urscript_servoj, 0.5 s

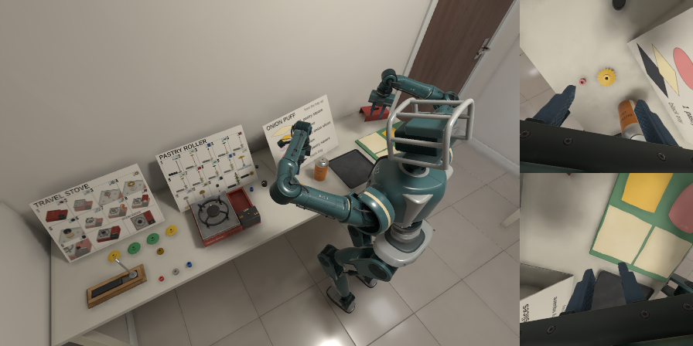R joints 119 72 -95 109 -73 109 -73, 380 -353 202, 0 0 -100, -92 -39 0, 35. L joints 124 44 -107 108 114 -90 97, 415 180 182, 1 1 -100, 59 -80 0, 87. Torso joints 358. Base. Camera -129 813 1101, 52 -39 -76, -64 -76 -5
servoj([2.0804, 1.2612, -1.6501, 1.9093, -1.2787, 1.8966, -1.2787]) # right
rq_move(174) # right
servoj([2.1665, 0.7660, -1.8672, 1.8846, 1.9956, -1.5728, 1.6912]) # left
rq_move(54) # left
set_torso([0.358])
set_base([0.000, 0.000, 0.0000])

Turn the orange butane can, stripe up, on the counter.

servoj([2.0798, 1.2611, -1.6503, 1.9098, -1.2787, 1.8955, -1.2782]) # right
servoj([2.1410, 0.4233, -1.8095, 1.8255, 2.0661, -1.4614, 1.9503]) # left
set_base([0.000, 0.000, -0.0005])
